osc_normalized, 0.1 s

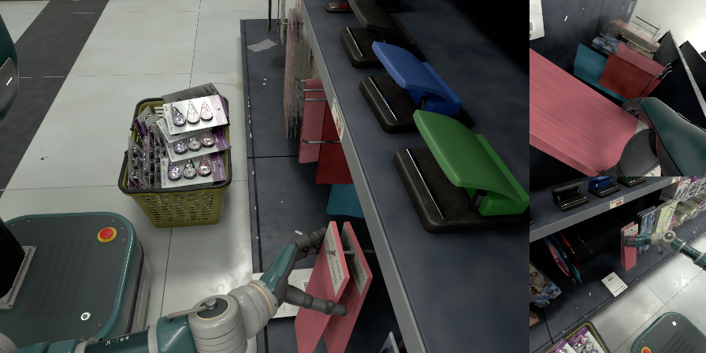R 624 -192 381, 98 2 -22, -3 100 -2, 96, tips 19 -11 123, 22 108 122, 3 102 124, -13 104 121, -29 105 102. Camera 481 -536 963, 6 71 -70, 100 -7 1

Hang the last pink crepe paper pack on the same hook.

[0.007, 0.001, -0.002, -0.004, 0.020, -0.001, -0.79, 0.000, 0.000, 0.000, 0.000, 0.000, 0.000, 0.000, 0.000, 0.000, 0.000, 0.000, 0.000, 0.000, 0.000, 0.000]
